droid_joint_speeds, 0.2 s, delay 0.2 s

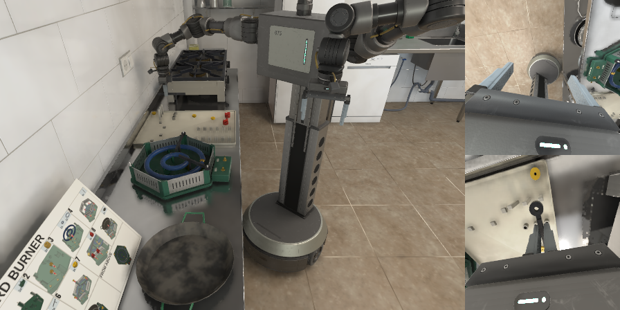R joints 89 91 -116 69 -65 9 -63, 267 -768 146, 0 -1 -100, -74 -68 0, 7. L joints 132 48 -121 128 -75 22 -172, 418 323 383, 0 0 -100, 38 -93 0, 110. Torso joints 875. Base. Camera 1226 683 790, -61 -57 -54, -68 73 -1

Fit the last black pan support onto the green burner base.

[0.06, 0.18, 0.23, 0.44, -0.27, -0.16, 0.24, 1.00, 0.00, 0.00, 0.00, 0.00, 0.00, 0.00, 0.00, 0.00, 0.000, 0.000, 0.000, 0.00]
